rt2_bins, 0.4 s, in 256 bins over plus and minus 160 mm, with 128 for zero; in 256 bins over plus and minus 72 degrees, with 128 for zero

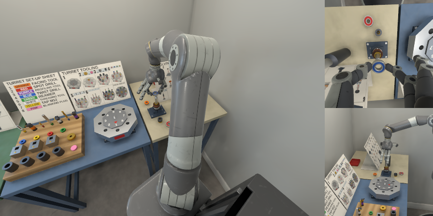R 557 -254 1042, 1 3 -100, 34 94 3, 34, tips 0 -30 175, 30 100 174, 0 27 178, -30 106 172. Base. Head -37 46. Camera 3 108 1585, 55 -42 -72, -61 -80 0

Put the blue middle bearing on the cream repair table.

0 167 134 103 128 128 111 223 128 128 128 128 128 128 128 128 128 128 128 128 128 128 128 128 128
